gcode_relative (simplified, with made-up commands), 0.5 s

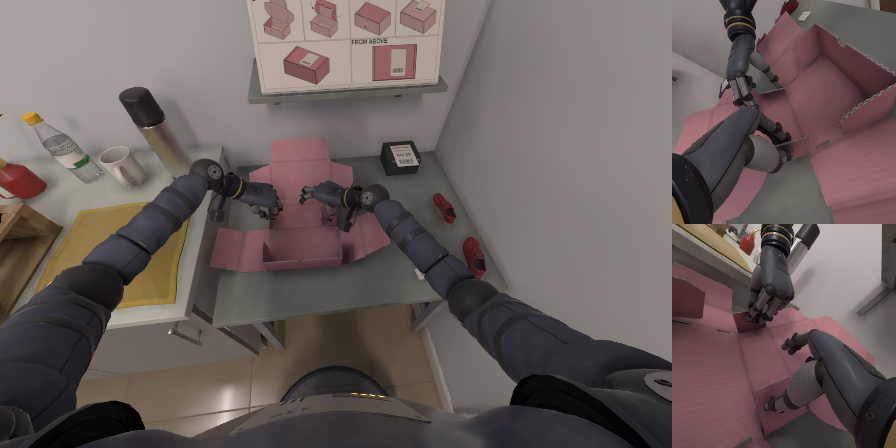R 619 32 69, 22 34 -92, 51 76 40, 83, tips 15 -3 125, 24 96 126, 7 96 126, -10 40 66, -21 39 60. L 599 171 69, 13 1 -99, -11 99 0, 0, tips 15 -38 123, 23 -51 125, 5 -52 124, -10 -40 59, -21 -39 53. Base. Head -3 54. Camera 124 -3 672, 59 -3 -81, -5 -100 0

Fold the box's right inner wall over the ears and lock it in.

T1 G91 G1 X-82.5 Y11.6 Z-29.3 A-15.9 B10.2 C-2.9 S82.8
T2 M100 (ring) -0.1 -1.5 -1.8
T2 M100 (little) -0.6 -1.6 -2.0
